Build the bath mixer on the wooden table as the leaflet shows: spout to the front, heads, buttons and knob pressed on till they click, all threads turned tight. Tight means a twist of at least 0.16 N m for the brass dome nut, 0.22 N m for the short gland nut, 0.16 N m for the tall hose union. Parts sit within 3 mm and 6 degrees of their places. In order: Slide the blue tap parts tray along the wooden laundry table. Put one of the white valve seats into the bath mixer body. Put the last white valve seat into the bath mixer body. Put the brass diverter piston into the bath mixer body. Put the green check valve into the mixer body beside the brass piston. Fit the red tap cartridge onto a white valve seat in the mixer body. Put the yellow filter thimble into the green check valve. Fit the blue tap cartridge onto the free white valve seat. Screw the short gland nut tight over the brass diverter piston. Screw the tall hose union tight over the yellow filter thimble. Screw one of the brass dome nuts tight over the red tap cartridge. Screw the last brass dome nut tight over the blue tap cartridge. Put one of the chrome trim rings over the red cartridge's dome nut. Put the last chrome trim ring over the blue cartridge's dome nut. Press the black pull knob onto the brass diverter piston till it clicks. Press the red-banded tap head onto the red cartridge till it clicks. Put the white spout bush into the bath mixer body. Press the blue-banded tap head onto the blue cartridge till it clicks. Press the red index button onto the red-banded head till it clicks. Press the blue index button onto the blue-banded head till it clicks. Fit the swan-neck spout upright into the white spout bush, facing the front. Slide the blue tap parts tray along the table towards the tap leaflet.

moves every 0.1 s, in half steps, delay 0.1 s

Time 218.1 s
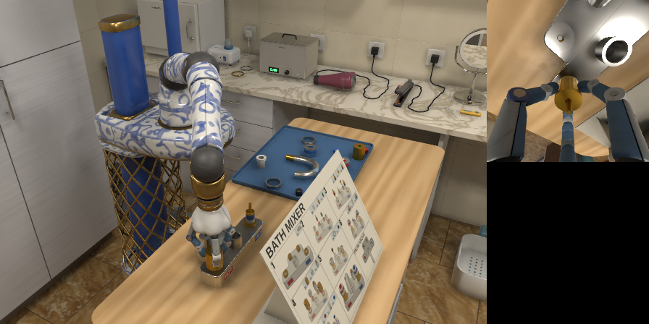C531 R479682450500600500592500461035t500475646i523512646m477513646e470596527

R498498501500602500500
R498498501501602502500
R498498501501602502500
R498498501500604500500
R498498501498604501500
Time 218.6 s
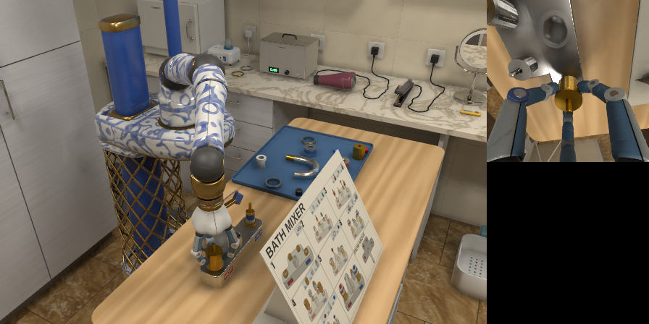C531 R479682450500600500523500403034t500476646i523512646m478513646e474598528

R498498501501604502500e518510506
R498498501501604502500
R498498501501604502500
R497498503498604501500
R497498503498602501500
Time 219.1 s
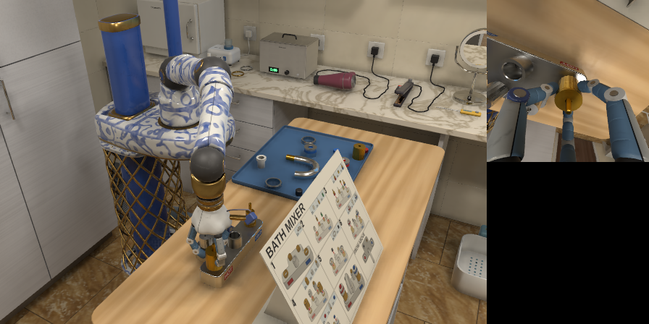C531 R479682450500600500433500426034t500476646i523512646m478513646e478600529

R498498501501592502500i469486482
R498498501501572502500
R497498503500558500500
R497498503500554500500
R497498503501552502500
